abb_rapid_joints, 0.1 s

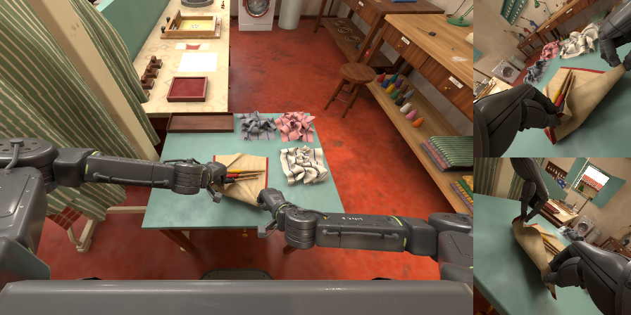R joints 35 50 -89 133 -10 -67 90, 353 -79 854, 13 20 -97, 97 17 16, 0, tips 13 34 105, 20 41 105, 5 41 106, -9 36 47, -18 35 42. L joints 72 41 -109 122 23 -57 75, 421 56 878, 1 -1 -100, -87 50 -1, 0, tips 13 -34 106, 22 -40 105, 7 -41 107, -9 -36 47, -18 -35 43. Torso joints 780. Base. Head 0 54. Camera 126 0 1440, 58 0 -81, 0 -100 0
T_ROB_R: MoveAbsJ [35.4,50.4,-89.5,132.8,-10.0,-67.3,89.8], vmax, fine, tool0;
T_ROB_R: g_MoveTo 0.0;
T_ROB_R: Set_thumb [13.0,34.2,105.5];
T_ROB_R: Set_index [20.4,41.2,105.1];
T_ROB_R: Set_middle [4.6,40.7,106.2];
T_ROB_R: Set_ring [-8.8,35.8,46.8];
T_ROB_R: Set_little [-18.3,35.0,42.4];
T_ROB_L: MoveAbsJ [71.9,41.0,-108.5,122.2,22.9,-56.8,75.2], vmax, fine, tool0;
T_ROB_L: g_MoveTo 0.0;
T_ROB_L: Set_thumb [12.5,-33.7,105.8];
T_ROB_L: Set_index [21.7,-39.5,104.7];
T_ROB_L: Set_middle [7.0,-41.2,106.8];
T_ROB_L: Set_ring [-8.5,-35.8,46.7];
T_ROB_L: Set_little [-18.1,-34.8,42.9];
Set_torso [779.8];
Set_base [0.0,0.0,0.0];
Set_head [0.0,54.5];

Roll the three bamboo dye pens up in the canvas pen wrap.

T_ROB_R: MoveAbsJ [34.5,50.8,-89.8,132.7,-12.1,-66.8,90.4], vmax, fine, tool0;
T_ROB_R: Set_thumb [13.8,50.2,99.6];
T_ROB_R: Set_index [18.0,35.5,103.2];
T_ROB_R: Set_middle [4.9,33.9,101.7];
T_ROB_R: Set_ring [-9.0,36.0,46.5];
T_ROB_R: Set_little [-17.7,34.2,43.1];
T_ROB_L: MoveAbsJ [69.9,46.0,-109.7,125.7,15.2,-52.3,74.0], vmax, fine, tool0;
T_ROB_L: g_MoveTo 0.2;
T_ROB_L: Set_thumb [13.3,-50.1,100.1];
T_ROB_L: Set_index [18.3,-33.9,102.5];
T_ROB_L: Set_middle [4.7,-33.1,102.8];
T_ROB_L: Set_ring [-8.7,-36.0,46.4];
T_ROB_L: Set_little [-17.5,-34.0,43.7];
Set_base [-0.1,0.0,0.0];
Set_head [0.1,54.4];
